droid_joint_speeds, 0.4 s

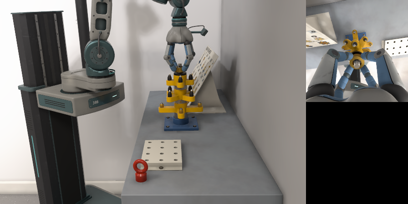R joints 6 -53 0 112 0 68 157, 439 213 251, -1 0 -100, -34 -94 1, 38, tips 0 -29 157, 29 0 157, 0 28 157, -28 0 157. Torso joints 574. Base. Camera 1111 -841 482, -59 76 -29, 80 60 -4

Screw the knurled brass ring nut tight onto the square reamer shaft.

[-0.05, 0.06, -0.03, 0.03, 0.02, -0.01, 0.42, 0.70, 0.000, -0.043, 0.011, 0.058, 0.000, 0.019, 0.003, 0.063, 0.021, -0.060, 0.000, 0.019, 0.000, 0.000, 0.000, 0.000]
